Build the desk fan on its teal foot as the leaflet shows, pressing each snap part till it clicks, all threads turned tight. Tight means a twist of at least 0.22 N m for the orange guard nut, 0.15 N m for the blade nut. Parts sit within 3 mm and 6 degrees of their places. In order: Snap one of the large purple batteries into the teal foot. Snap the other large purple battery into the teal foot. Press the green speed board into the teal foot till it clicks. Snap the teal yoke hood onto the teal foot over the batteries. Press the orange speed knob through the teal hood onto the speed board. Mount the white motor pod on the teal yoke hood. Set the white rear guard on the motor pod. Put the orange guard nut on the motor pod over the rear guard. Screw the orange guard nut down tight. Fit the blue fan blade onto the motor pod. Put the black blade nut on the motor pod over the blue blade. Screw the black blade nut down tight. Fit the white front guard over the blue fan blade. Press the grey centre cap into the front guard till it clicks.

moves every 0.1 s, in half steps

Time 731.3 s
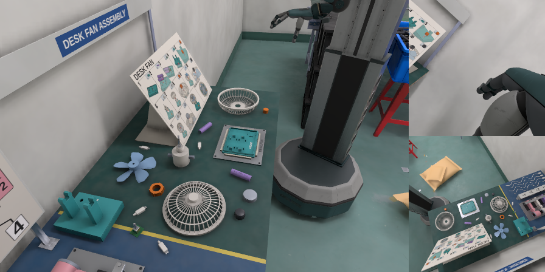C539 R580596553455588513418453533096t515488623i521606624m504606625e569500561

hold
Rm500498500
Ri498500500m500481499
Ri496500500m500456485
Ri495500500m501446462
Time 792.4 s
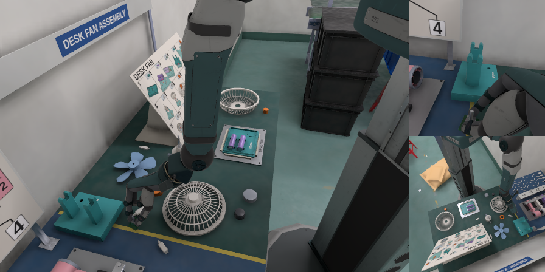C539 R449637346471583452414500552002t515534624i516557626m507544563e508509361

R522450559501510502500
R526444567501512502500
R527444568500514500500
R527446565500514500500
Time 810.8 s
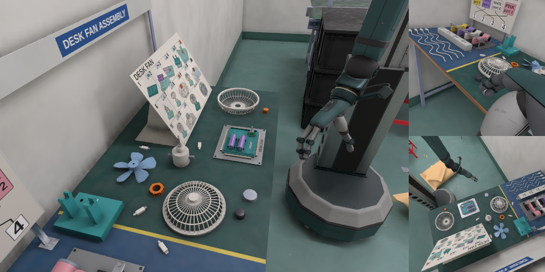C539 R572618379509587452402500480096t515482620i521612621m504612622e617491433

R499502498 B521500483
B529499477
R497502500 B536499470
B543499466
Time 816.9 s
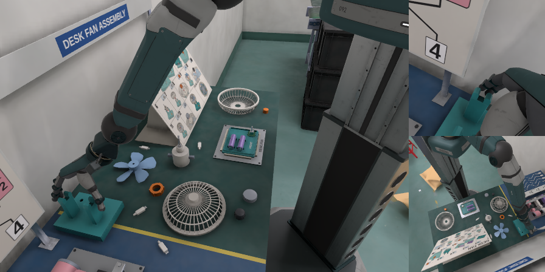C539 R413631352490593464404500526096t515482620i521612621m504612622e503516378

hold
R500500500t500504502i500494503m500494503
Rt500511505i500488505m500488503
Ri500488504m500488503
Rt500509503i500491502m500490501
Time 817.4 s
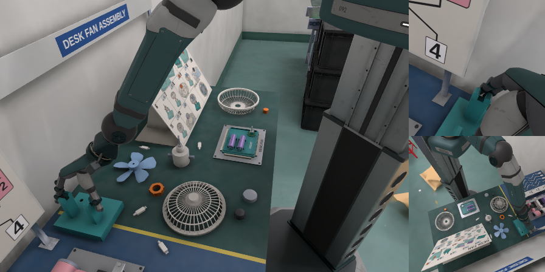C539 R413631352490593464404500526096t515490623i521601625m504602625e503516378

Rt500508501i500494500m500489500
Rt500496499i500496500m500496500
Rt500504501i500498501m500499500
Rt500516502i500493501m500498500
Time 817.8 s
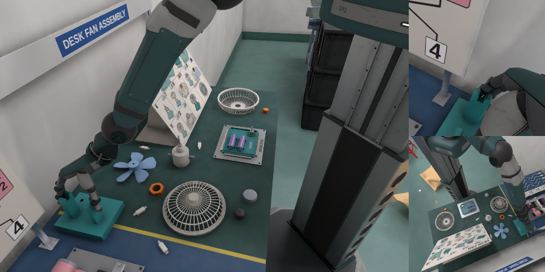C539 R413631352490593464404500526090t515491624i521596626m504596625e503516378

Rt501529503i500487502m500494500
Rt500527502i499484501m500491500
Rt501525501i499482501m500489500
hold
R500498500
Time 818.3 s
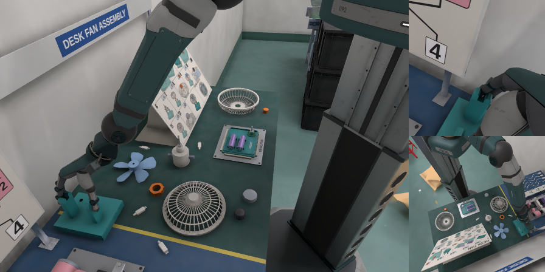C539 R413631352490593464404500526081t515499626i521595626m504596625e503516378

R500486500
R500470500
R500460500
R500458500
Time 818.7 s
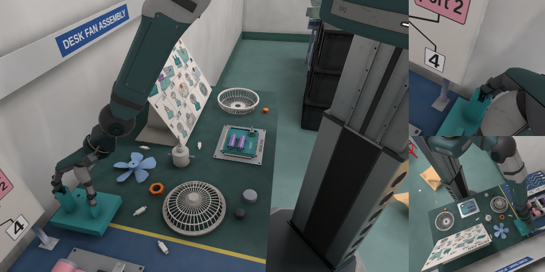C539 R413624352490593464404500526081t515499626i521595626m504596626e502510377

R500472500
hold
hold
hold
R523482510500502500500
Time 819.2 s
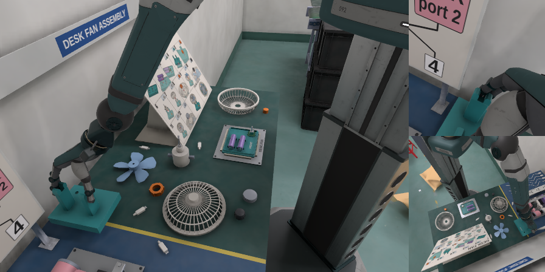C539 R413622352490593464404500526081t515499626i521595626m504596626e502506377

R547462523500504500500
R566446534500504500500
R575440539500504500500
R580438541500506500500
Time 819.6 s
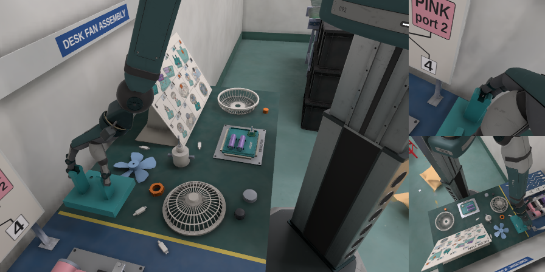C539 R426612359488592464404499529081t515499626i521595626m504596626e501487380

R582438541500506497500
R582440541500506497500
R583442546502506499500
R584450550500508500500
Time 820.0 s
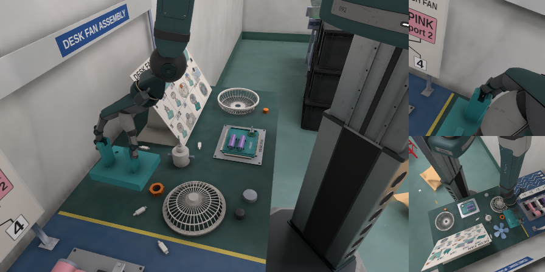C539 R443598369487593465406499534081t515499626i521595626m504596626e505467384

R585458555499510498500
R587470560500512497500
R586480564502514499500
R587490569500516500500
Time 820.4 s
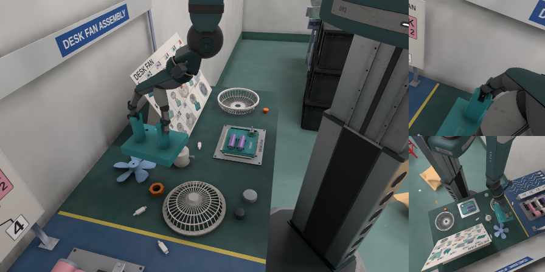C539 R462591382483592466409499542081t515499626i521595626m504596626e509457391

R583496571500518500500
R582502575502520499500
R579508578502522499500
R572518583500524500500
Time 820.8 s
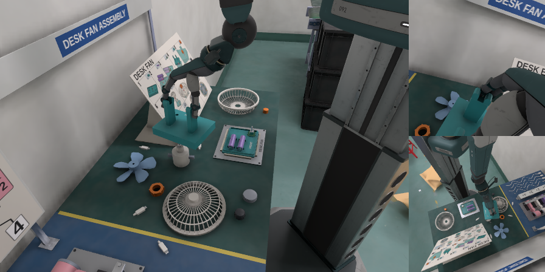C539 R479591398478592468416499555081t515499626i521595626m504596626e510456402

R562526586500526500500
R546538589502528499500
R529544587502526499500t500523501
R518542573502520499500
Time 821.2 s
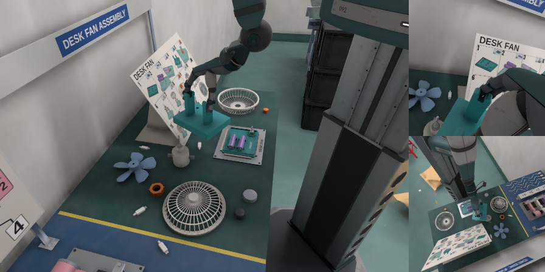C539 R488599416473592473429499570081t515499626i521595626m504596626e509465418

R514532556500516500500
R508518532
hold
hold
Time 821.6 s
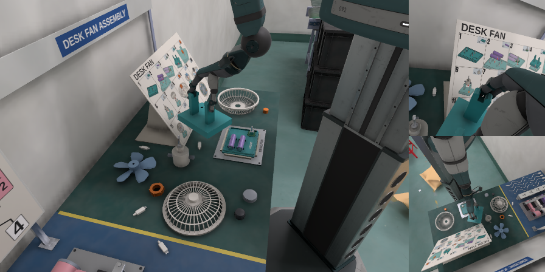C539 R490603424471592475434499575081t515499625i521595626m504596626e510470424

hold
R501498502500500500500 B496500500
B486500500
B473500497
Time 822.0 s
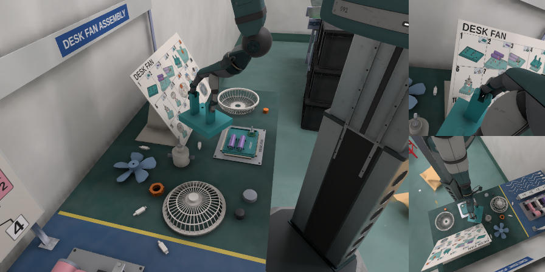C539 R491604423472593475433499574081t515499625i521595626m504596626e511470424

B460501489
R505498503 B449502486
B442502488
B440502491
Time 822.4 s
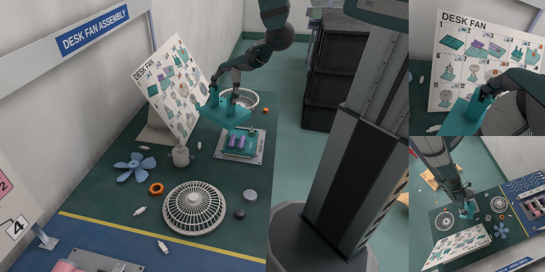C539 R509603434471592475433499574081t515499625i521595626m504596626e529470435

B442502492
B447503493
B456503494
B468503498
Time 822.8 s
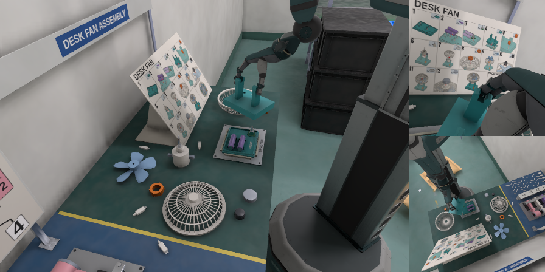C539 R530603447470592475434499575081t515499625i521595626m504596626e549470447

B483502501
B495502506
B500502517
B501502531
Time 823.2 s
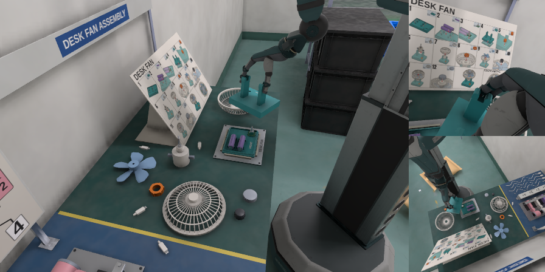C539 R533603447471592475433499574081t515499625i521595626m504596626e553470448

B501502545
R503498500 B500502556
R500500497 B500502565
B500502570
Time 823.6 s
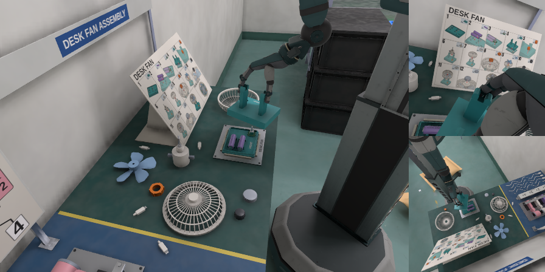C539 R531603433475592471424499565081t515499625i521595626m504596626e550470433

B500502572
B500502570
B500502565
B500502557
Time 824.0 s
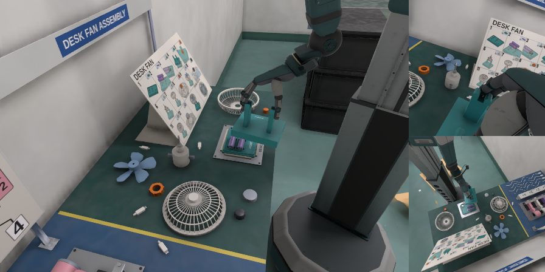C539 R533603406482592466411499545081t515499625i521595626m504596626e551470414

B500502545
Rt502523501m500489500 B499502531
B499502516
R498498504 B502502505
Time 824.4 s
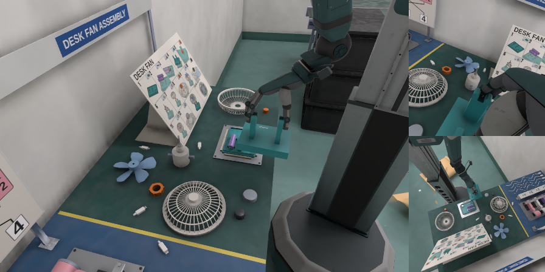C539 R535603395486592465407499536081t516499625i521595626m504596626e552470405

B508502500
R499500498 B515502497
B523502493
B531502489
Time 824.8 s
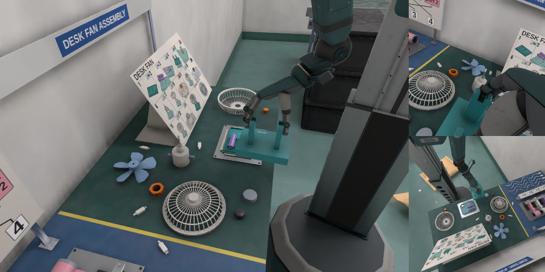C539 R533603388486592464406499533081t516499625i521595626m504596626e549470398

B538501486
B544500485
B550500486
B556499488
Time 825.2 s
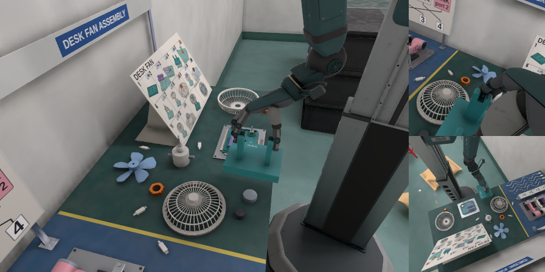C539 R523603372486592464406499534081t516499625i521595626m504596626e540470382

B561499488
B565498489
Rt500523501i500483501 B568498491
B570498493
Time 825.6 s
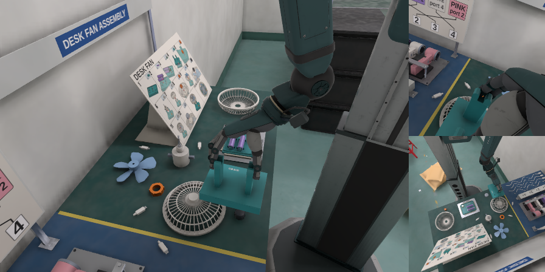C539 R509603353486592465406499535081t516499625i521595626m504596626e524470359

B571498495
R500500500 B572498496
B571498497
B569498499
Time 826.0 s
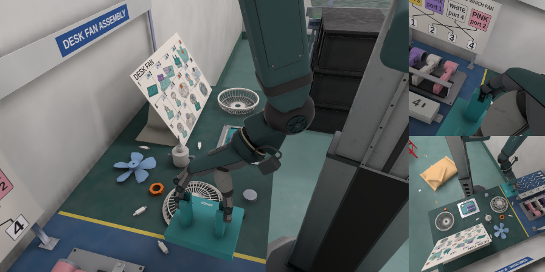C539 R490603324486592465407499535081t515499625i521595626m504596626e508470334

B566498500
B563498501
B560498502
B555498504
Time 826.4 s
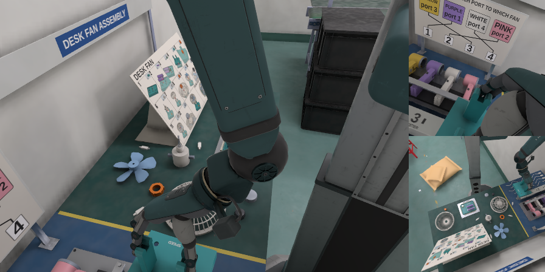C539 R475603302485592465407499536081t515499625i521595626m504596626e492470311

B549499504
B543499505
B536499503
B529499502
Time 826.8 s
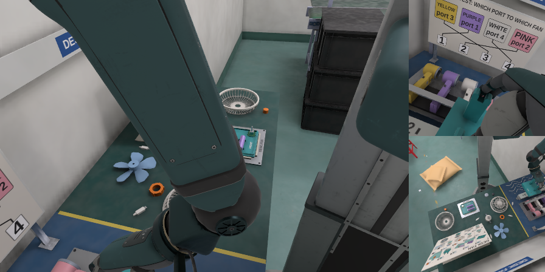C539 R465603285486593465407499536081t515499625i521595626m504596626e482470295

B521499503
B514499503
B506499501
B501499495
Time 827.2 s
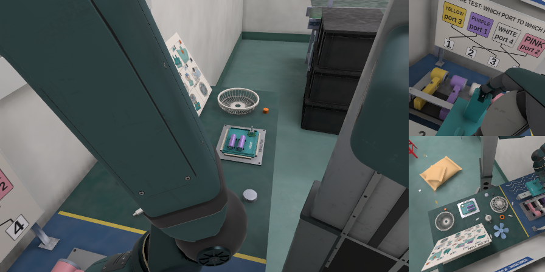C539 R461603279486593465406499535081t515499625i521595626m504596626e478470289

B499499485
B500499474
B500499464
B500499456
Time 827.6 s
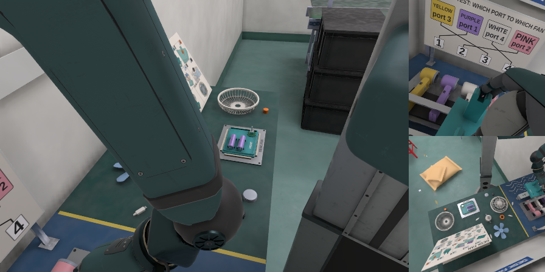C539 R460603286484592466409499541081t515499625i521595626m504596626e477470294

R500500503 B500499448
B500499442
R500500500500500500500 B500499435
R500500500 B500499430
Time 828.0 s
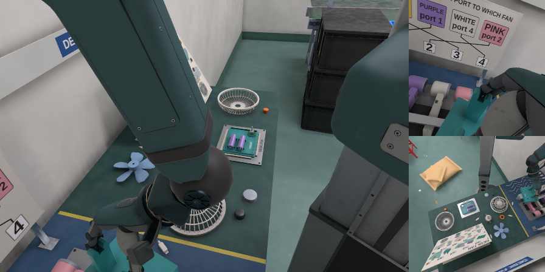C539 R457603305478592469417499556081t515499625i521595626m504596626e476470310

B499499425
B499499423
R501498502 B499499419
B500499418
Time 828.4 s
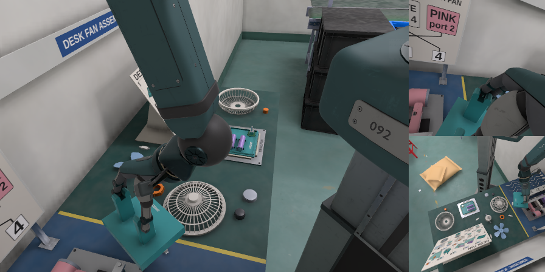C539 R458603327472592474430499572081t515499625i521595626m504596626e479470331

B500498420
B499498423
B499498426
B499498429
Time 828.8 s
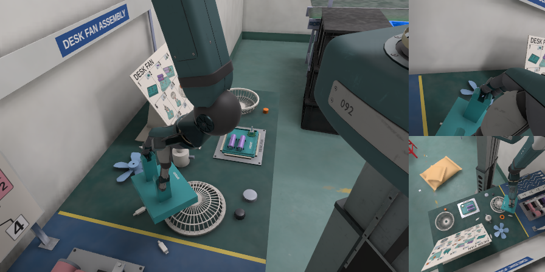C539 R467603355466593483452499588081t515499625i521595626m504596626e486470351

B499498435
B499498441
B499498449
R500500500 B499498457
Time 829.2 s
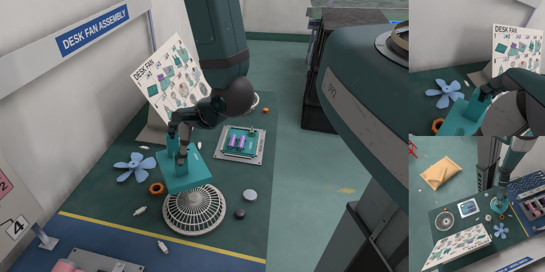C539 R475603371464593488467499594081t515499625i521595626m504596626e495470365

B499498466
B499498476
R499498498 B498498486
hold
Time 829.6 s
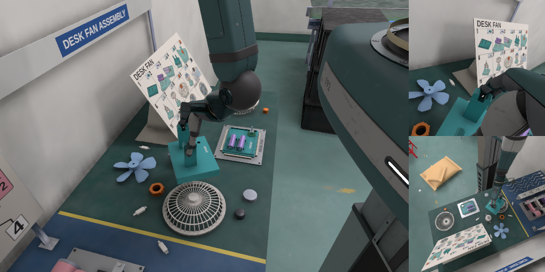C539 R481603379463592492476499597081t515499625i521595626m504596626e499470371

hold
hold
R500500500
hold
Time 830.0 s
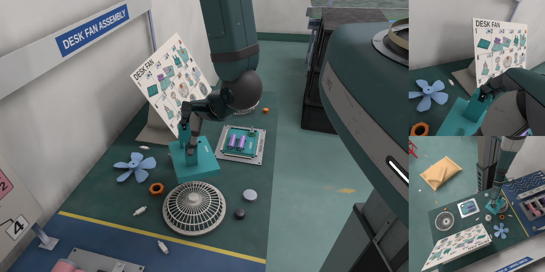C539 R482603380463592492476499597081t515499625i521595626m504596626e499470371

hold
R508480517500504500500 B500500500
R519460536500510500500t500522501
R530448553500516500500
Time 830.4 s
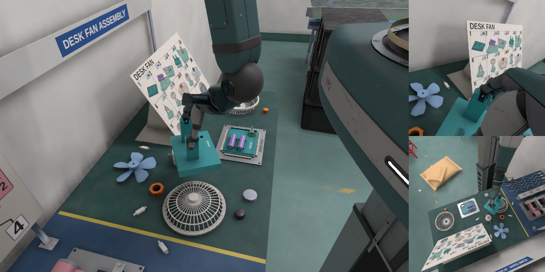C539 R483599383463593493480499598081t515499625i521594626m504596626e503465371

R542448564502518499500
R550462575502520499500
R557480580502522499500
R560500580502522499500
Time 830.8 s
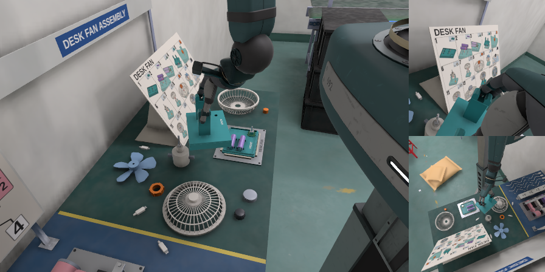C539 R493591399462593499494498600081t515499625i521594626m504595626e515456375

R561514579502522499500
R558534569502518499500
R551548557502514499500
R540548543502512499500
